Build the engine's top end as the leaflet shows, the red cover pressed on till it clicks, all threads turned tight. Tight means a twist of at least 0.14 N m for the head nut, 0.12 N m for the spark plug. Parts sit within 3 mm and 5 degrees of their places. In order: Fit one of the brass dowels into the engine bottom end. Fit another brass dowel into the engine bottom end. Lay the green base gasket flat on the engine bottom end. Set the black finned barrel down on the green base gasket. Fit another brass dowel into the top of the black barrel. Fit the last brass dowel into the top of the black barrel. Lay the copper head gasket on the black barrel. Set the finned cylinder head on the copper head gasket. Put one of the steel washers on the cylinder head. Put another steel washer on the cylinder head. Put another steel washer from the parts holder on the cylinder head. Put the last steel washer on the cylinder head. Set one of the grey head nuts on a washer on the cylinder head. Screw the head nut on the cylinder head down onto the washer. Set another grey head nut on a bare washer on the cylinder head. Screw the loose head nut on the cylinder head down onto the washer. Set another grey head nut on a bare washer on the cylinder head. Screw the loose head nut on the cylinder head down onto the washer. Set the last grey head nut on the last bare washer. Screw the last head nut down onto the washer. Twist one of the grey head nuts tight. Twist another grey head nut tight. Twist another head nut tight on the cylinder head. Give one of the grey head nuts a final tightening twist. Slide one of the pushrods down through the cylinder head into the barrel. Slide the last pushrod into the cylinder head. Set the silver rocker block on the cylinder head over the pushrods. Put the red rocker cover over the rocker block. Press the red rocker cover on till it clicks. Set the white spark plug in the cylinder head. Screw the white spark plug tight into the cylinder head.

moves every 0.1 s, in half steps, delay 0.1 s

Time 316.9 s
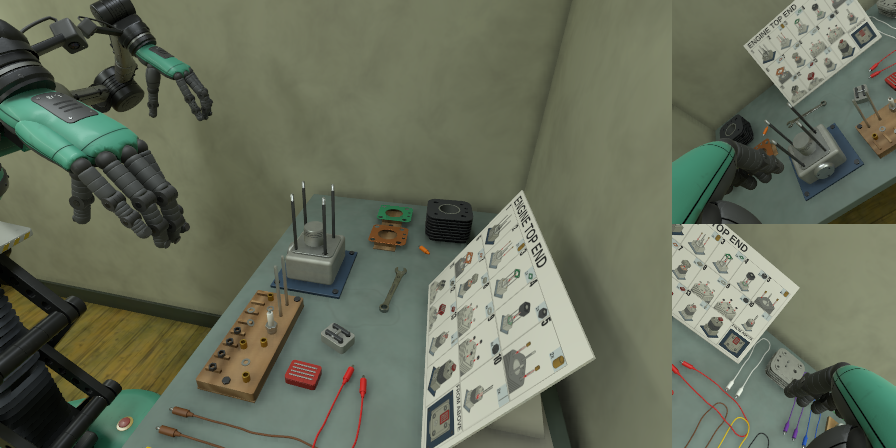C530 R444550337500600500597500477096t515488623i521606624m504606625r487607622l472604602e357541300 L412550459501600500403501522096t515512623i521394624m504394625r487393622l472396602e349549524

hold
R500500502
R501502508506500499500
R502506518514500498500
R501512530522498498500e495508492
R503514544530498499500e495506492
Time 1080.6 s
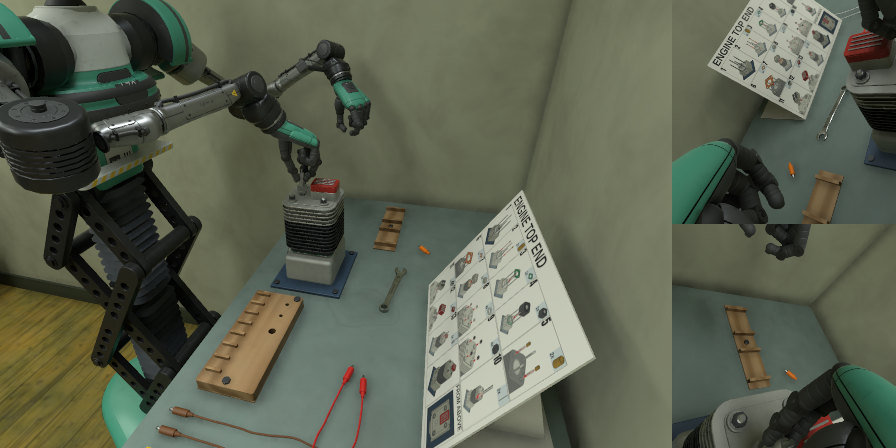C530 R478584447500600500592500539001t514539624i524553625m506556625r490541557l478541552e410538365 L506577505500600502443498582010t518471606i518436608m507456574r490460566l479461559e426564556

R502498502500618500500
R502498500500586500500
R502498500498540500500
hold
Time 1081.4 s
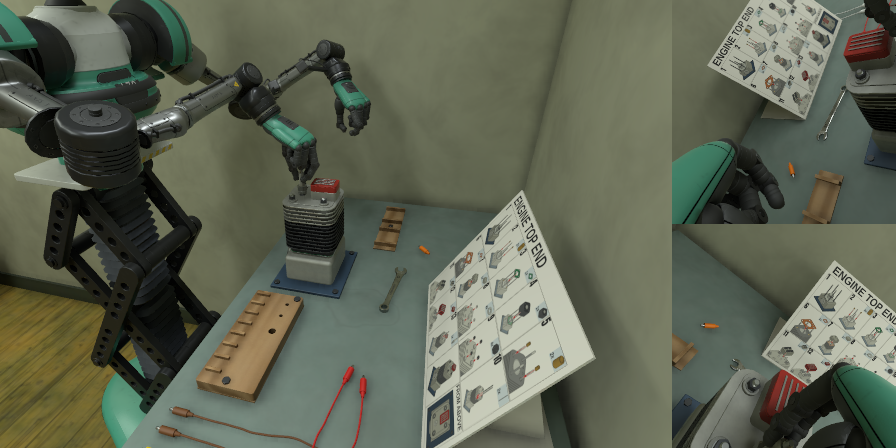C530 R478584448500600499596500471002t514537625i524553626m506556625r490542556l478542551e418542378 L506577505500600502443498582010t518471606i518436608m507456574r490460566l479461559e426564556

R500498498t500499500i499502500m500502500r500499500
Rt500499500i499502500m500502500
Rt500498500i499502500m500503500
Rt501495500i500508500m500506500r500499502l500499501
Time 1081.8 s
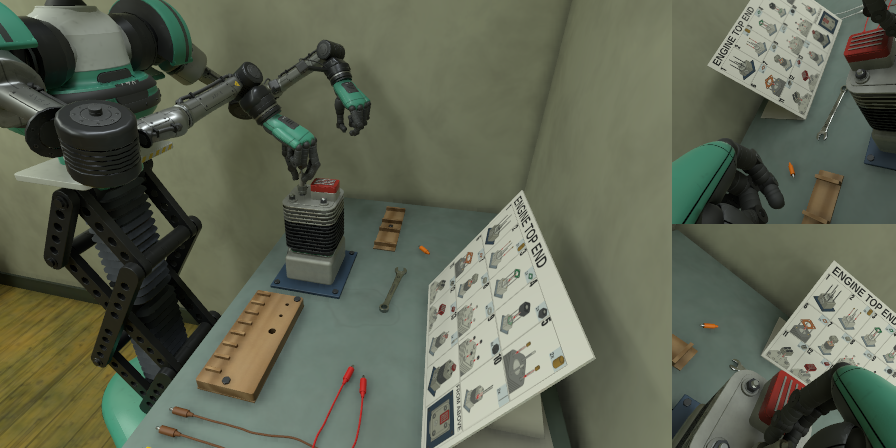C530 R478583448500600499596500471007t514535625i523556626m506558625r490542556l478542551e418542378 L506577505500600502443498582010t518471606i518436608m507456574r490460566l479461559e426564556

Rt501495499i500508499m500504500r500499506l501497503
Rt501497500l500499504
Ri501502500l500499503
R500500500500486500500i501499500r500500502l500501504
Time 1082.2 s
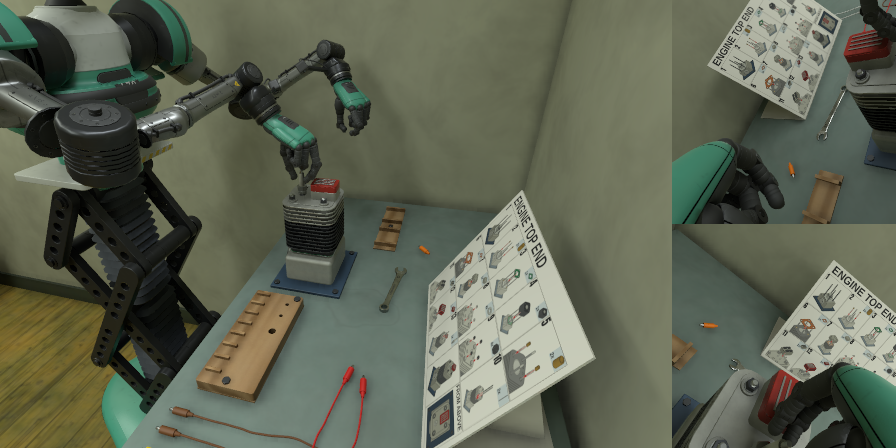C530 R478583447500600499596500471018t514530624i523564625m506563625r490540562l478540554e418542378 L506577505500600502443498582010t518471606i518436608m507456574r490460566l479461559e426564556

R500500500500444500500r500500502l501499504
R500500500500406500500i500499500r500500502l501499504
R498498498500388500500r500500502e464478432
R498498496500386500500r500500502
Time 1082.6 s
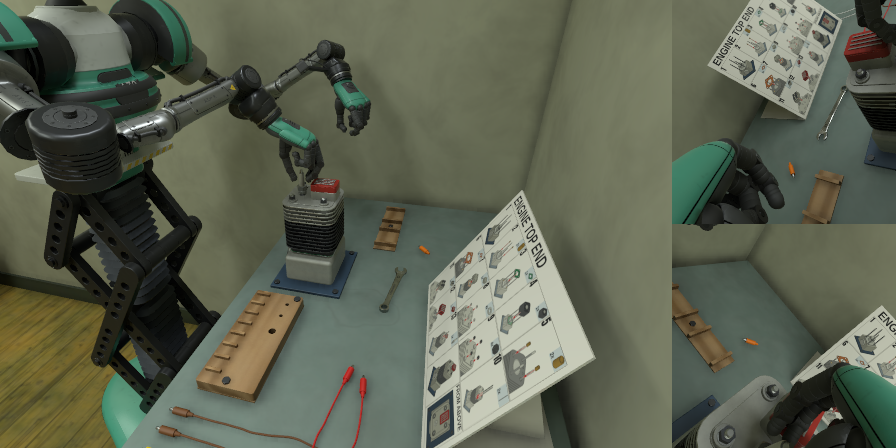C530 R478584448499600498597501526017t515530625i524563625m506563625r490540564l479539559e412540368 L506577505500600502443499582010t518471606i518436608m507456574r490460566l479461559e426564556

R500498498502392500500e484472466
R502498500502398500500
R502498500502402500500
R500498500502402502500
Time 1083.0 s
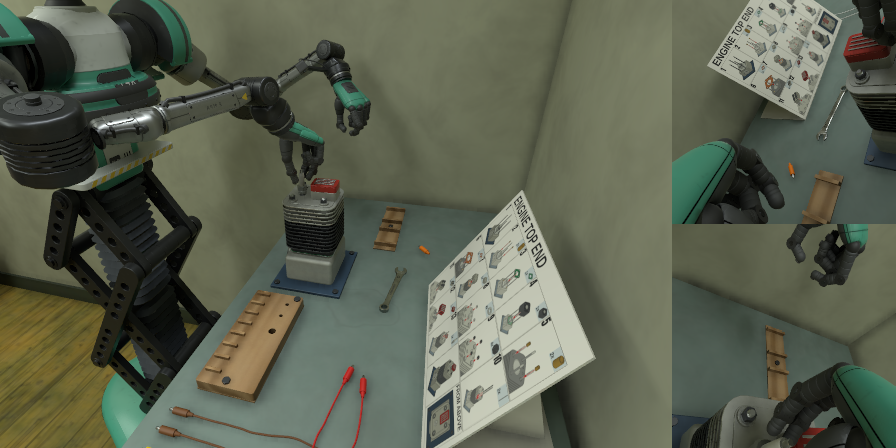C530 R478584447500600498560501580017t515530625i524563625m506563625r490540566l479539559e410536364 L506577505500600502443499582010t518471606i518436608m507456574r490460566l479461559e426564556

R500500500500400502500
R500500502500392500500
R500500502500384500500e552488591
R500500502500382502500
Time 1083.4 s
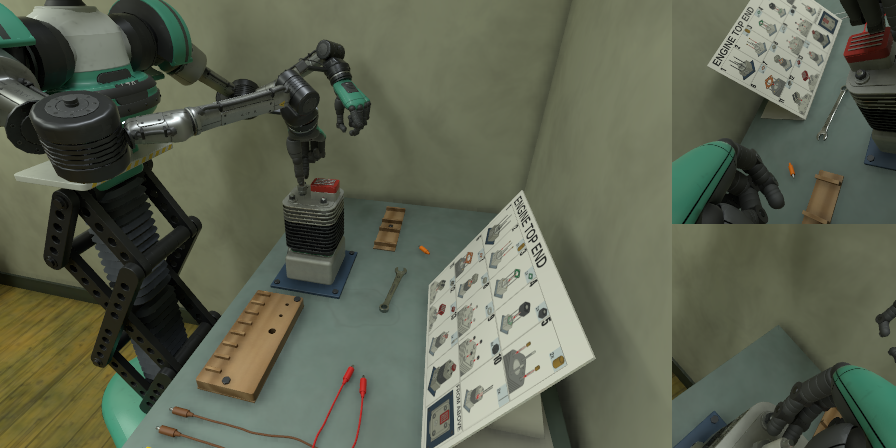C530 R478584447500600499490501600017t515530625i524563625m506563625r490540566l479539559e416538373 L506577504500600502443498582010t518471606i518436608m507456574r490460566l479461559e426564556

R500498502500404500500
R498500502500448500500
hold
hold
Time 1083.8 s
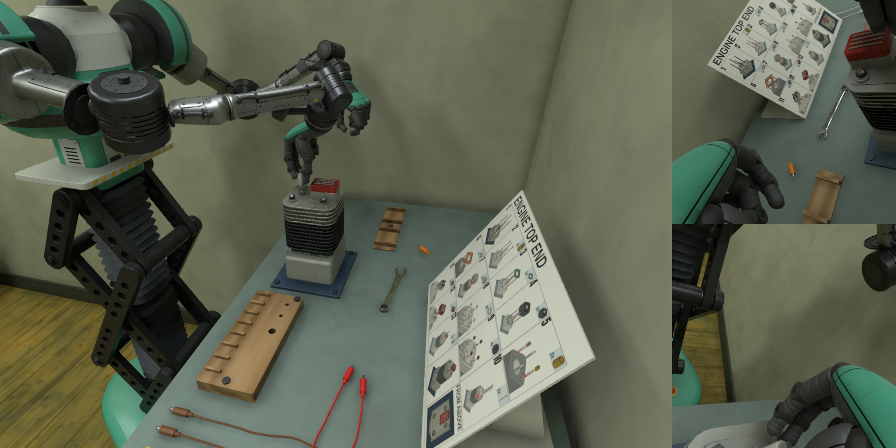C530 R478583448500600500440500580017t514530625i524563625m506563625r490540566l479539559e424534390 L507577505500600502443499582010t518471606i518436608m507456574r490460566l479461559e426564556

hold
hold
Rt500504500i500498500m500498500
Rt500506500i500496500m500495500
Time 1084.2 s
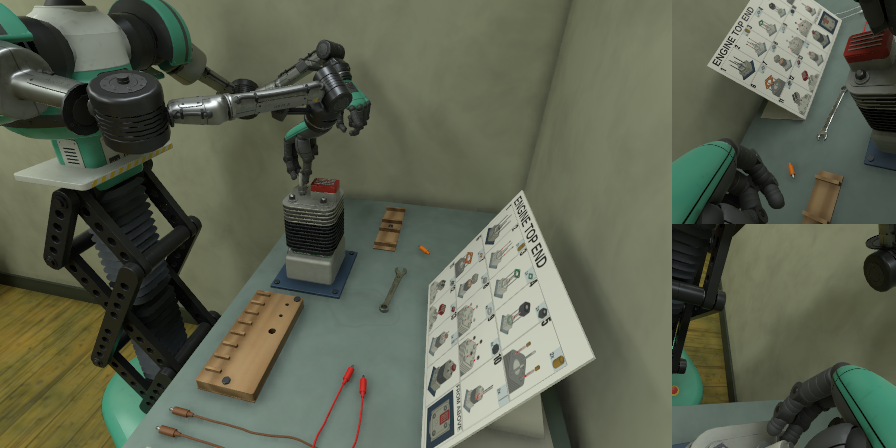C530 R478583447500600500440500580017t515531625i524563625m506563625r490540566l479539559e424534391 L506577505500600502443498582010t518471606i518436608m507456574r490460566l479461559e426564556

Rt500506500i500496500
Rt500506500i500495500m500495500
Rt500501499i500495500m500495500
Ri500495500m500495500
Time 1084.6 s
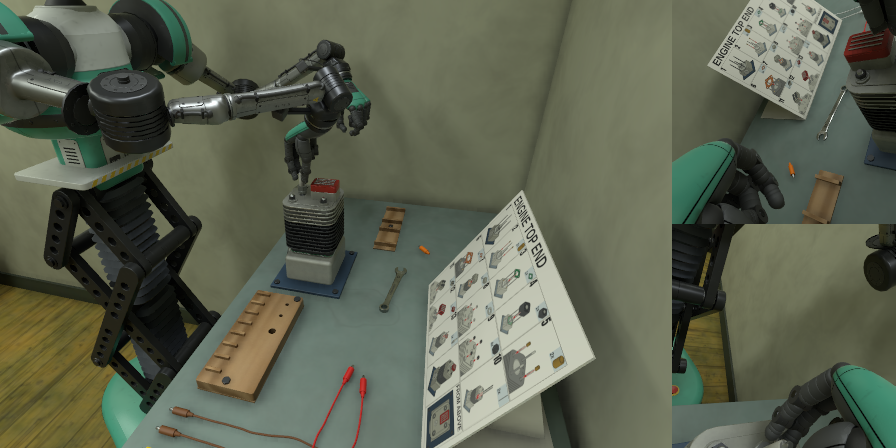C530 R478583447500600499440500580006t514536625i524557625m506557626r490540566l479539559e424534391 L506577505500600502443498582010t518471606i518436608m507456574r490460566l479461559e426564556

Ri500495500m500500499
Rt501502499i500497500m500498499
Rt501510498i499498499m500496498l500500499
Rt502515496i498497498m500493498r500500497l500500497
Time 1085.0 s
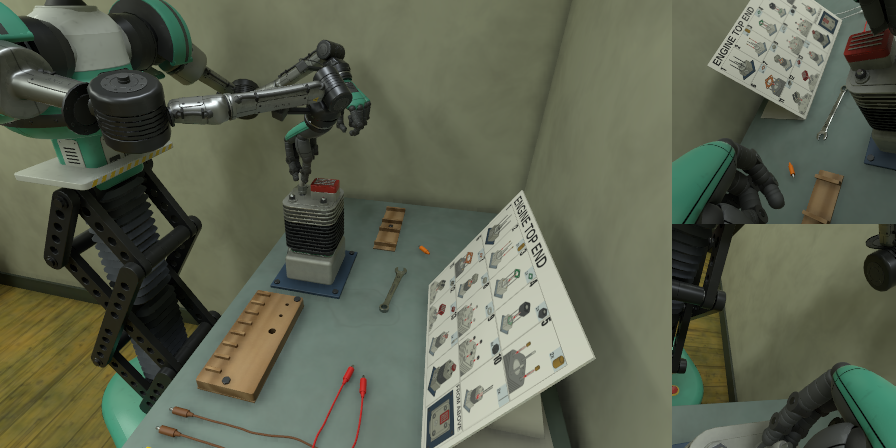C530 R478583447500600499440500580004t515535624i524554626m506555625r490540566l479539559e424534391 L506577505500600502443499582010t518471606i518436608m507456574r490460566l479461559e426564556

R500500500500504500500i498496498l501500497
R500500500500540500500t501513496i499495498m500493497r500500497e485504453
R500500500500586500500r500500497l501501498
R498500498500612500500t501513496i499494498l500500498
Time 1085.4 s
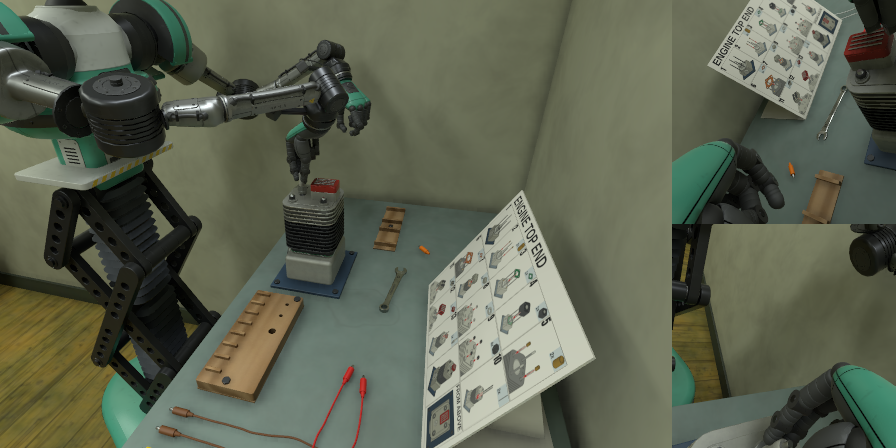C530 R478584447500600499457501590003t515537624i524554625m507555626r490540562l479539557e423534387 L506577505500600502443499582010t518471606i518436608m507456574r490460566l479461559e426564556

R498498498502616498500t501515495i498494497m499492496r500500497l500500498e449500401
R498498500502608498500t502516494i498493497m499490495r500500497l500500498
R500498500502598500500t503517494l500501498
R500498502502594500500r500501497l500501498e478492466
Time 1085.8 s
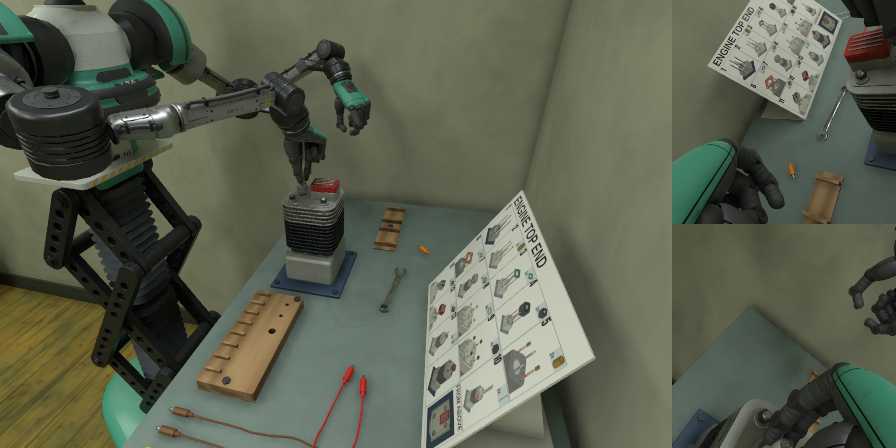C530 R478584447500600499534501594002t514538624i524554625m507556626r491540559l479540554e414535368 L506577505500600502443499582010t518471606i518436608m507456574r490460566l479461559e426564556

R498498502502596500500l500501498e482526486
R498498502502598500500e491548507
R500498502500606500500r499501499l500501499
R500498502500614500500
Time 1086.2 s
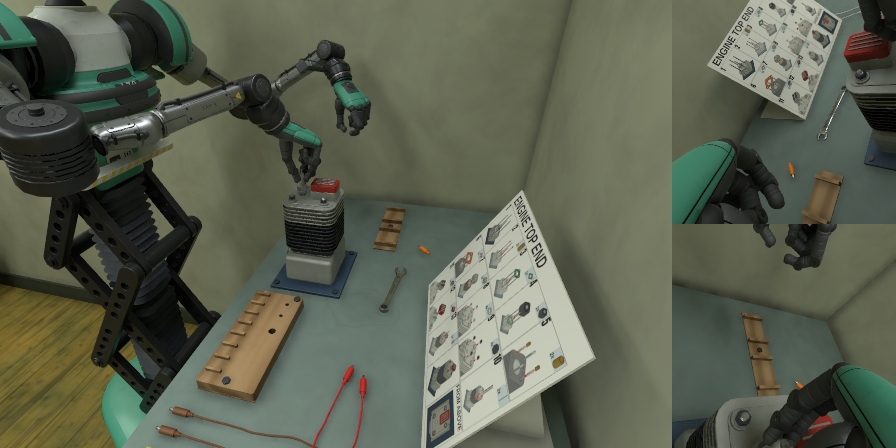C530 R478584447499600500586501551002t514538624i524554625m507556626r491541557l479541552e410539364 L506577505500600502443498582010t518471606i518436608m507456574r490460566l479461559e426564556

R500498502500618500500
R500498502500610500500m499489494r500502499
R500498502498572500500
hold
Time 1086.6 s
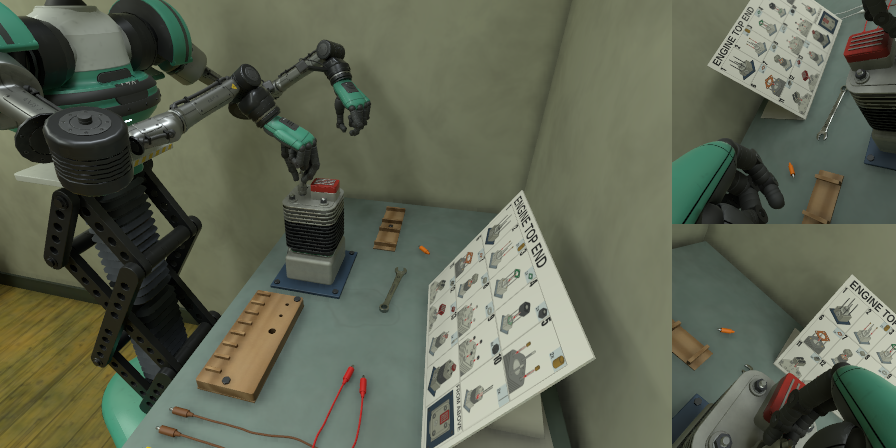C530 R478584448500600500596500473002t514537624i524554625m507556626r490543556l478542551e416544378 L506577505500600502443498582010t518471606i518436608m507456574r490460566l479461559e426564556

hold
hold
R500496500500500500500t502508498i499496499m499494498
Rt500499500i500499500m500499500
Ri500501500m500501500
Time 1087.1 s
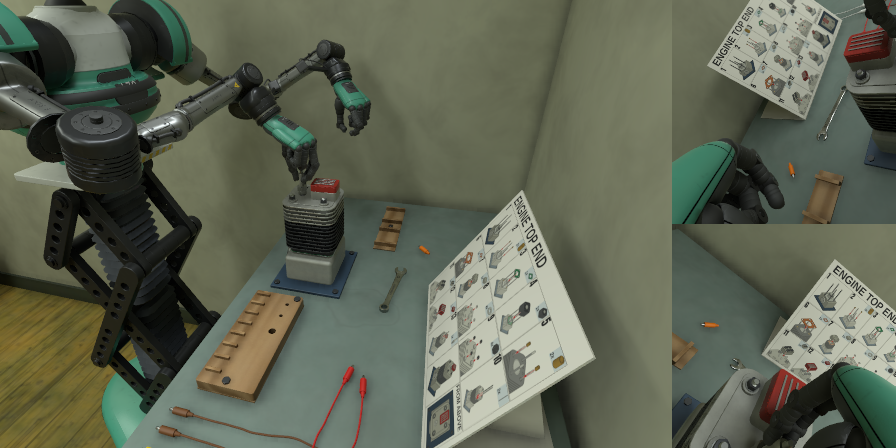C530 R478584448500600500596500471003t513537624i524554625m507556626r490543556l478542551e417544379 L506577505500600502443498582010t518471606i518436608m507456574r490460566l479461559e426564556

Rt500499500i500502500m500502500
Rt500499499i500503499m500502499
Rt500498500i500503500m500503500
Rt501495500i500506500m500506499r500498504l500499501
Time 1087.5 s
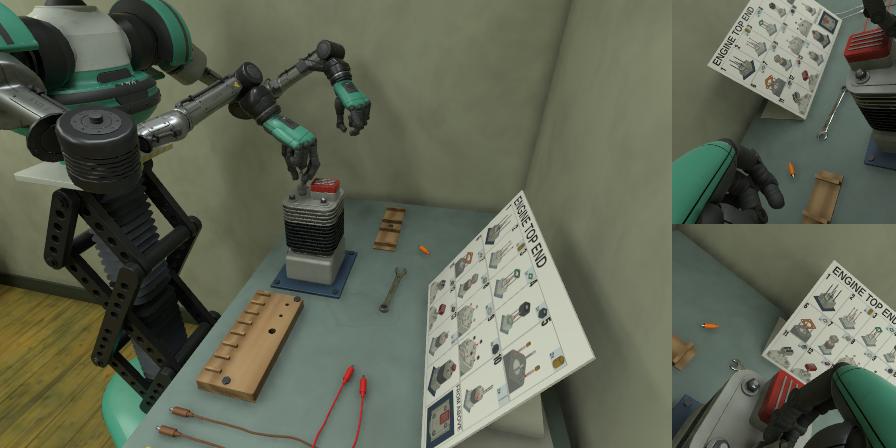C530 R478583448500600500596500471008t513535624i524556625m507559626r490543556l478542551e417544379 L506577505500600502443498582010t518471606i518436608m507456574r490460566l479461559e426564556

Rt501496500m499504499l500498505
Rr500498507l500499504
Rt501500500r500500504l500499503
R500500500500476500500t501500500i499501500r500500504l500500502
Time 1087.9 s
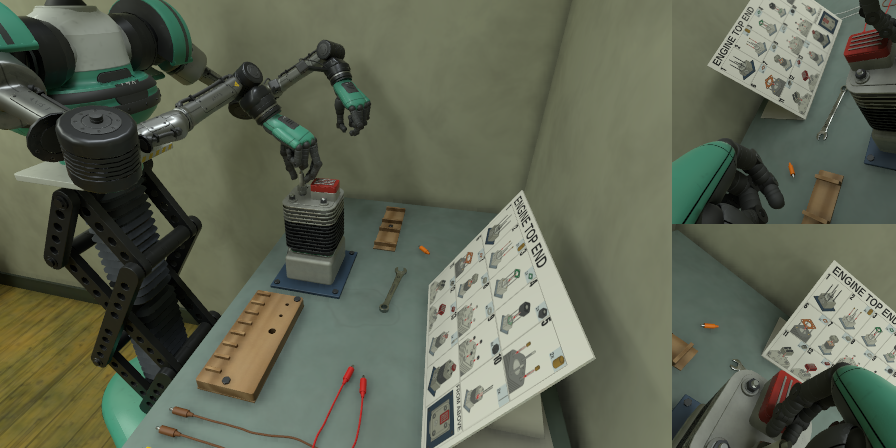C530 R478583448500600500596500471016t514531624i524561625m507563625r490541560l478540555e417544379 L506577505500600502443498582010t518471606i518436608m507456574r490460566l479461559e426564556

R500502500500430500500r500500502e476486446
R498500498498396500500r500500502l501500502
R497498494500384500500r500500502
R498498496502388500500l501500502e477476454
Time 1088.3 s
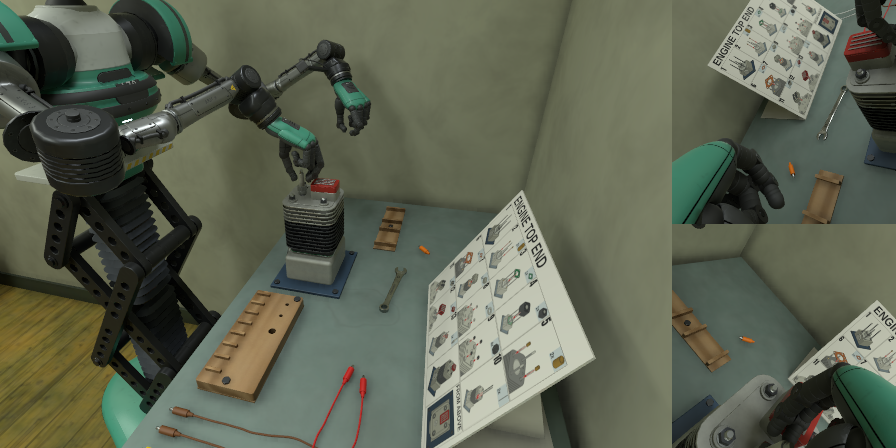C530 R478584448499600499599501512017t515531624i523562625m506563625r490541564l478540557e413542370 L506577505500600502443499582010t518471606i518436608m507456574r490460566l479461559e426564556

R502498498502396500500r500499501
R502498500502400500500r500499501
R502498500502400500500l500499501
R502498500502398500500
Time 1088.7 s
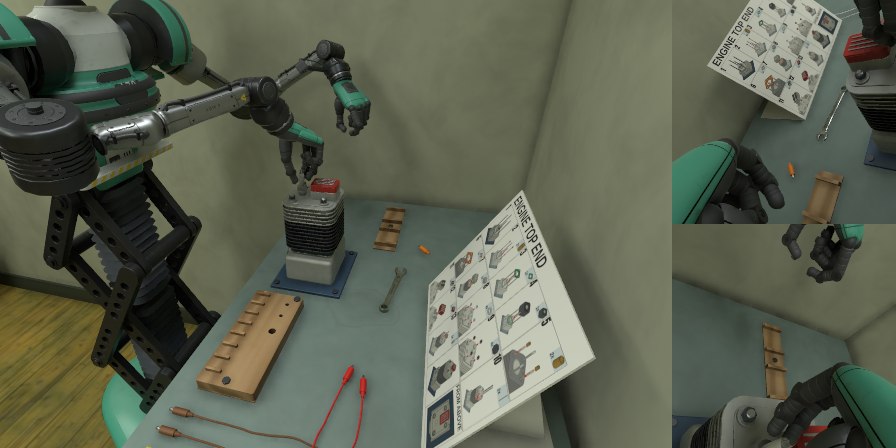C530 R478584447499600498563502578017t515531624i523562625m506563625r490540566l479540559e410538364 L506577505500600502443498582010t518471606i518436608m507456574r490460566l479461559e426564556

R502500502500394502500
R500500502500388502500
R500500502500384500500e555476595
R500498502500386500500
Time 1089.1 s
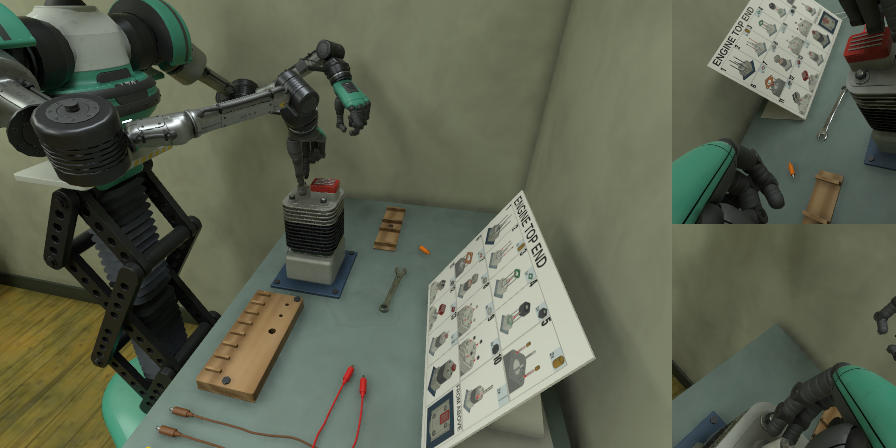C530 R478584447499600499492501600017t515531624i523562625m506563625r490540566l479539559e417539376 L506577504500600502443498582010t518471606i518436608m507456574r490460566l479461559e426564556

R500496502500420500500
R498498500500464500500
hold
hold
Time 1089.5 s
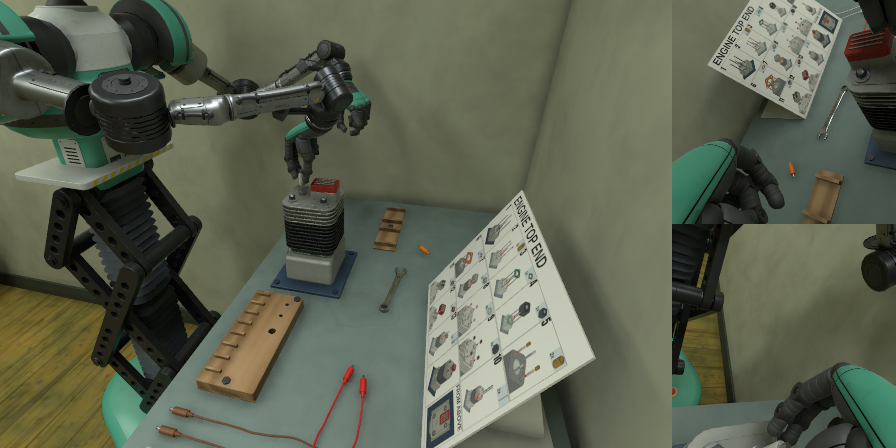C530 R478583448500600500440500580017t515531624i523562625m506563625r490540566l479539559e424534391 L507577505500600502443499582010t518471606i518436608m507456574r490460566l479461559e426564556

R500500498
hold
Rt500504500i500496500m500496500
hold
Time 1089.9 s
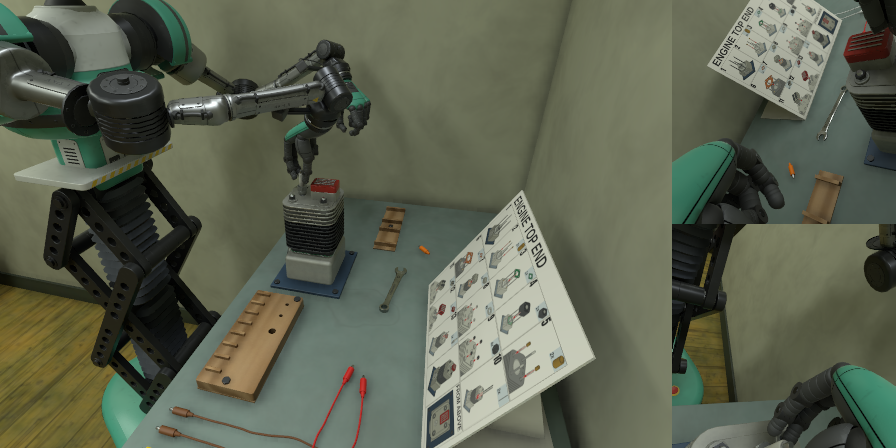C530 R478583447500600500440500580017t515531624i523562625m506563625r490540566l479539559e424534391 L506577505500600502443498582010t518471606i518436608m507456574r490460566l479461559e426564556

Rt500504500i500496500m500496500
Rt500504500i500495500m500496500
Rt500504500m500496500
Rt500499500i500495500m500496500
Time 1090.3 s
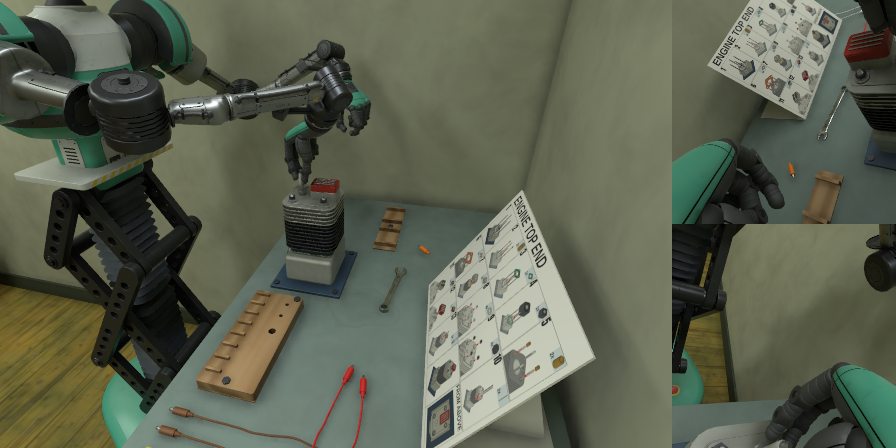C530 R478583447500600499440500580008t515535624i523558625m506559625r490540566l479539559e424534391 L506577505500600502443498582010t518471606i518436608m507456574r490460566l479461559e426564556

Ri500495500m500501500
Rt501507498i500498499m500498499r500500499
Rt501514496i499496497m500495497r500500497l500501498
Rt501512497i499497498m500495498l501500497
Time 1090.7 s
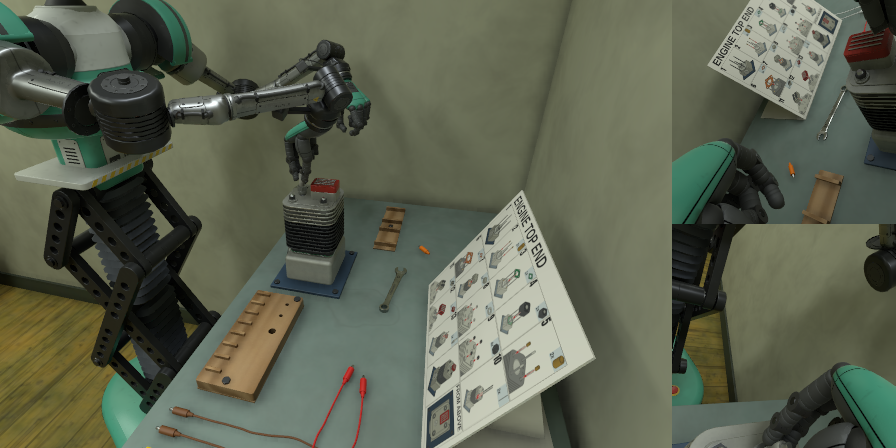C530 R478583447500600499440500580006t515534624i524554626m506557625r490540566l479539559e424534391 L506577505500600502443499582010t518471606i518436608m507456574r490460566l479461559e426564556

R500500500500516500500t501511497i499495498r500500497l501501497
R498500500500560500500t501511496r500500497l501501497e479510434
R498500500500598500500m499495498r500500497
R498500500502614500500i498495498r500500497l500500498
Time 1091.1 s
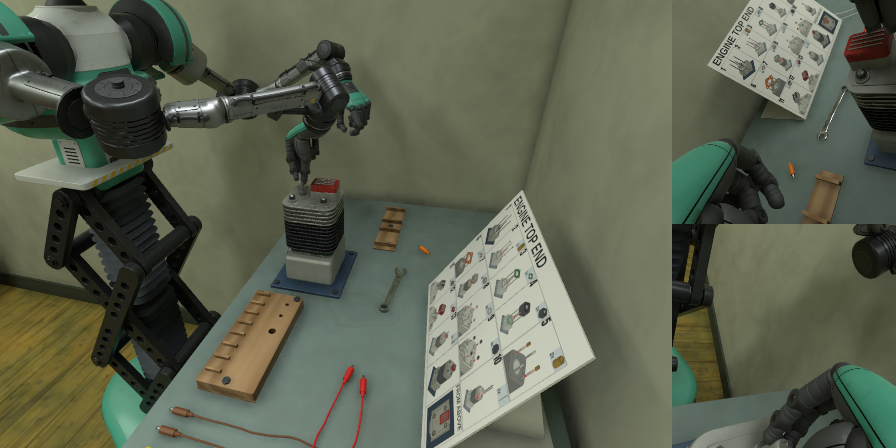C530 R478583447500600499455501589003t515537624i524554625m507556625r490540562l479540556e422535385 L507577505500600502443499582010t518471606i518436608m507456574r490460566l479461559e426564556

R498498500502614498500t503510497m499494497r500500497l500500498
R500498502502606498500t504512496i498495498m500493497l500500498e460486430
R500498502502600500500t504513496i498494498m500492496r500501497l500501498
R500498502502598500500t504515495i498493497m500491496l500501498e479508476
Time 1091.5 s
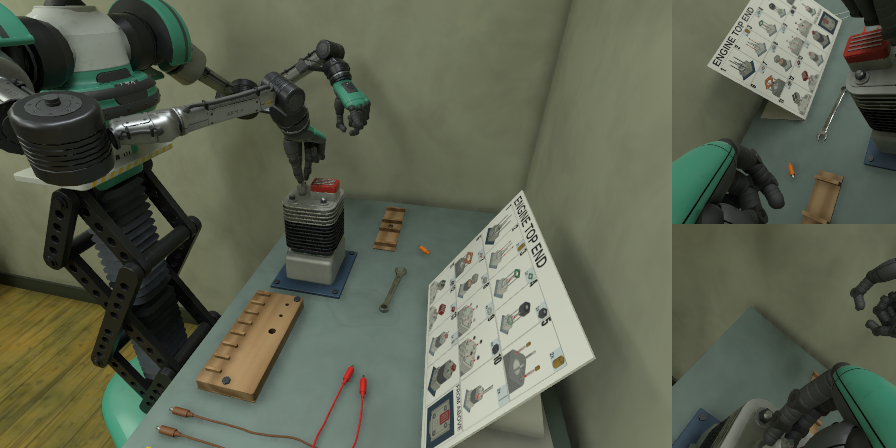C530 R478584447500600498532502595002t513538624i524554625m506557625r490540559l479540553e413536367 L506577505500600502443499582010t518471606i518436608m507456574r490460566l479461559e426564556

R500498502502600500500
R500498502502606500500r499501499l500501499e502526514
R500498502500612500500
R502498502500618500500
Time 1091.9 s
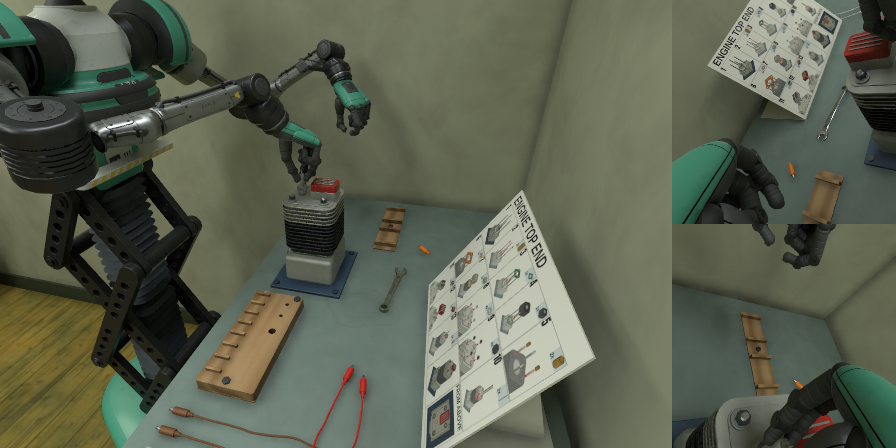C530 R478584447500600499591501541002t514538624i524554625m506557625r490541557l478541551e411540367 L506577505500600502443498582010t518471606i518436608m507456574r490460566l479461559e426564556

R502498502500618500500t505514495r500502499e540516574
R502498500500590500500
R502498500500544500500
hold
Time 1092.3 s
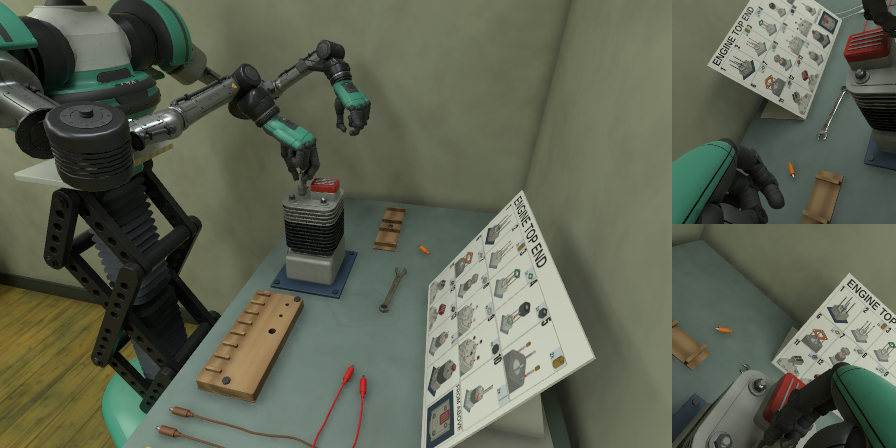C530 R478584448500600500597500476002t514538624i524554625m506557625r490543556l478542551e417542377 L506577505500600502443498582010t518471606i518436608m507456574r490460566l479461559e426564556

hold
Ri499494498
Rt502507498i499497499m500496498
Rt499500500i499500500m500501500
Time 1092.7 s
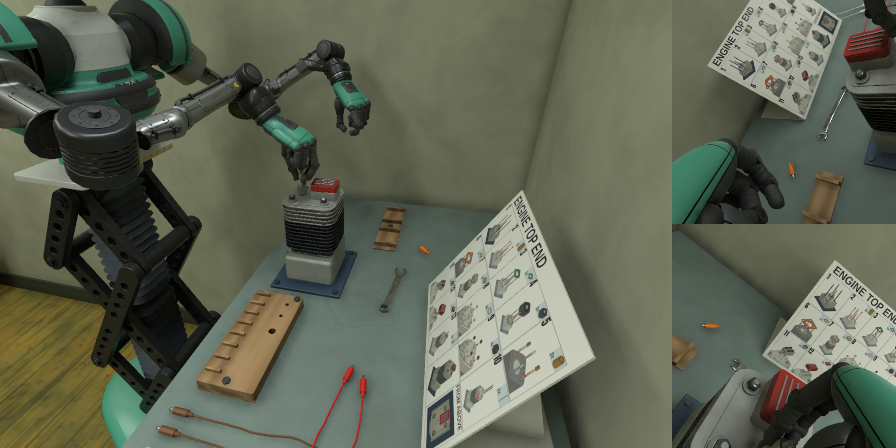C530 R478584448500600500596500471002t514538624i524553625m506556625r490543556l478542551e417542378 L506577505500600502443498582010t518471606i518436608m507456574r490460566l479461559e426564556

Rt500499500i500501500
Rt500499500i500502500m500502500
Rt501498500i500502500m500502500
Rt501498500i500504500m500503500
Rt501496500i500506500m500504500r500499502l500500502
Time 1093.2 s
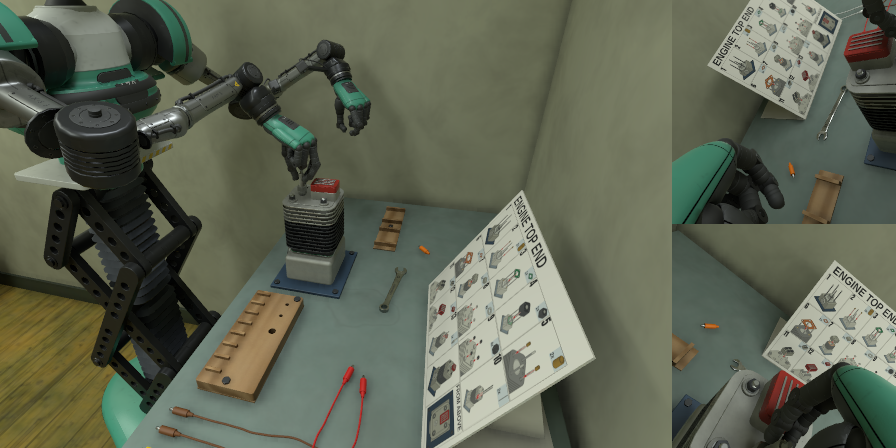C530 R478584448500600500596500471007t513535624i524556625m506559625r490543556l478542551e417542378 L506577505500600502443498582010t518471606i518436608m507456574r490460566l479461559e426564556

Rr500498506l500499503
Rt501498500r500498504
Rr500497504l501498505
R498500500498472500500i500501500r500498504l500499503
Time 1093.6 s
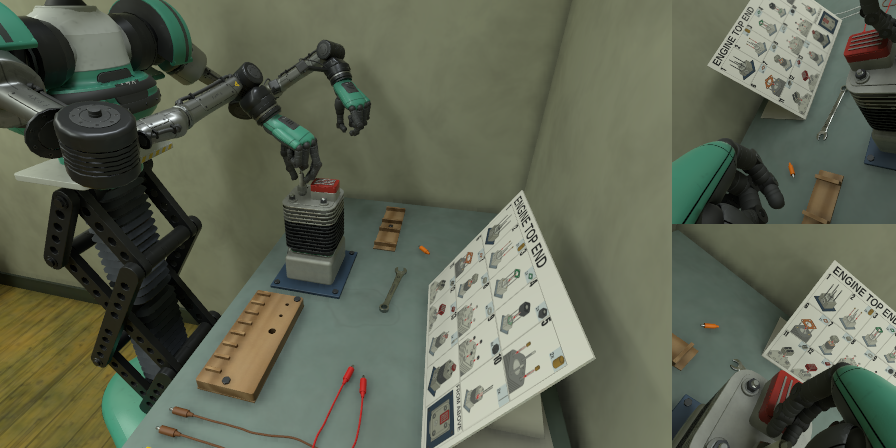C530 R478584448500600500596500471016t514531624i524562625m507562625r490541560l478541554e417542378 L506577505500600502443498582010t518471606i518436608m507456574r490460566l479461559e426564556

R498500500498426500500l500500503
R500498498500394500500l500500502e466480431
R500498496502384500500r500501502
R500498496502388500500e477472454
